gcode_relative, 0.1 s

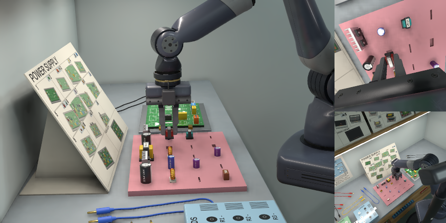R 393 322 60, 0 1 -100, -83 -55 0, 19. Camera -205 1293 453, 50 -81 -29, -85 -52 -3

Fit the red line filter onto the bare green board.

G91 G1 X4.4 Y-13.4 Z11.3 A0.0 B0.0 C0.0 S0.0
